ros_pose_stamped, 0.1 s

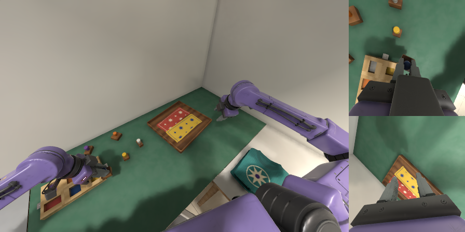R 465 -385 185, 41 -5 -91, -89 20 -41, 49. L 389 203 105, 15 -31 -94, -90 -43 0, 19. Base. Camera 127 -26 618, 66 -22 -72, -32 -95 0
right_pose: {position: {x: 0.4654, y: -0.3849, z: 0.1848}, orientation: {x: -0.614, y: 0.761, z: -0.149, w: 0.147}}
right_gripper: {position: 0.0486}
left_pose: {position: {x: 0.3889, y: 0.2027, z: 0.1051}, orientation: {x: 0.834, y: -0.524, z: 0.148, w: 0.094}}
left_gripper: {position: 0.0188}
base: {forward: 0.0000, left: 0.0000, turn_left: 0.000}

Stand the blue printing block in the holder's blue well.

right_pose: {position: {x: 0.4653, y: -0.3851, z: 0.1849}, orientation: {x: -0.614, y: 0.761, z: -0.149, w: 0.147}}
left_pose: {position: {x: 0.3893, y: 0.2808, z: 0.1049}, orientation: {x: 0.853, y: -0.493, z: 0.151, w: 0.089}}
left_gripper: {position: 0.0000}
base: {forward: 0.0001, left: 0.0000, turn_left: 0.000}
